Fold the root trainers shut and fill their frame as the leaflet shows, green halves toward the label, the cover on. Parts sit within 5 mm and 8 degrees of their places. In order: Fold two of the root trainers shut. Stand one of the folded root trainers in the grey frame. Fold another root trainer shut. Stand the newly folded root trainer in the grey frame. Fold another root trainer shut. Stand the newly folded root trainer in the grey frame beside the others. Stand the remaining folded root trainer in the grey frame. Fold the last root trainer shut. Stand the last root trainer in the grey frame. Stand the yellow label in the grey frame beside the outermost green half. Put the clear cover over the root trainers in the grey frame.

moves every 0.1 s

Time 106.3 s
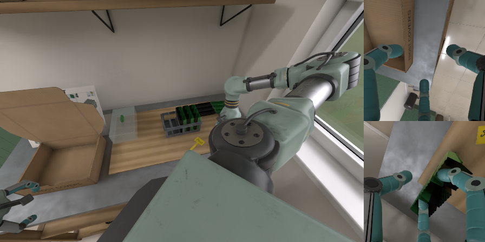C548 R560640353507594468480533592046t500470646i528514646m471515646e599546331 L382618267484595528572531438075t500546647i539477647m461477647e378573182 E443548

R500486500t500508497i487494495m514494495
R498468501501493500500t500506498i487495496m513495496
R494452502502480500500e502487495
R490443505504466500500e501488497
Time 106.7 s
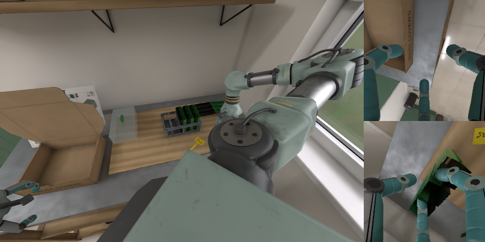C548 R559632354509595469474532591038t500478643i527511645m472511645e600543330 L382618267484595528572531438075t500546647i539477647m461477647e378573182 E443548

R487441507505457500500e499489500
R484444508505453499500e493490507
R479448508505453499500e489492512
R463458508505453499500e481499524
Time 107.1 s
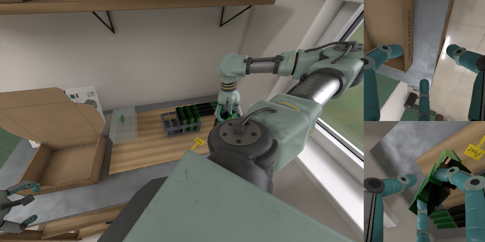C548 R554614357522596483433528569038t500478643i527511645m472511645e599540330 L382619267484595528572531438075t500546647i539477647m461477647e378573182 E443548

R447468507505453499500e471507537
R432477506505453499500e457515550
R424482505505453499500e445523556
R420484507505454499500
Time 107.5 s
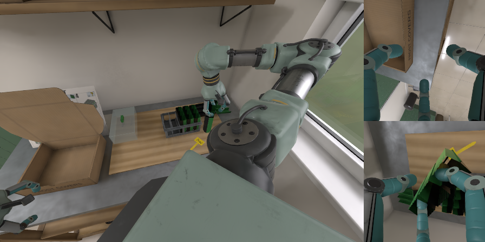C548 R535605360527596502407526526038t500478643i527511645m472511645e587544344 L382619267484595528572531438075t500546647i539477647m461477647e378573182 E443548

R420486510505456500500
R423492522504465500500
R428500534502475500500
R436506544501485500500
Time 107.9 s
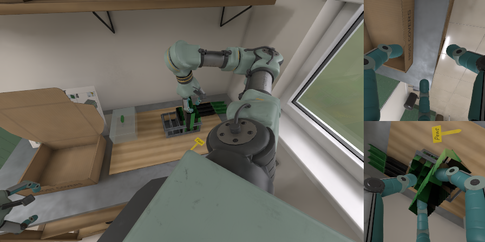C548 R509603367523596517404526486038t500478643i527511645m472511645e565555359 L382619267484595528572531438075t500546647i539477647m461477647e379573182 E443548

R446509547501492500500e446521520
R462508537e460510513
R478504523e476505507
R491501510501499501500e489503503
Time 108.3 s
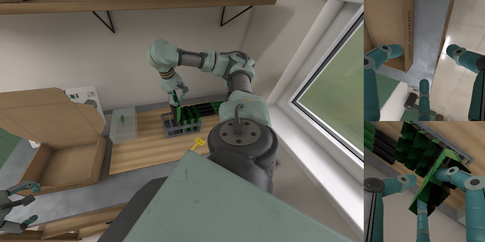C548 R494606380522596519406526479038t500478643i527511645m472511645e551560364 L382619267484595528572531438075t500546647i539477647m461477647e379573182 E443548

hold
hold
R501498499501500500500
hold
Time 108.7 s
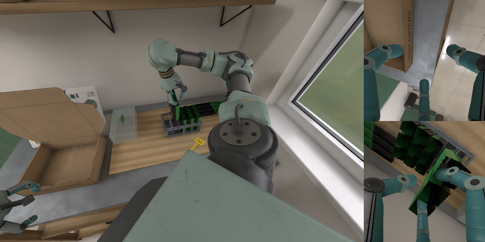C548 R493606381521596519406525478038t500478643i527511645m472511645e550560365 L382619267483595528572531438075t500546647i539477647m461477647e379573182 E443548

hold
hold
hold
hold
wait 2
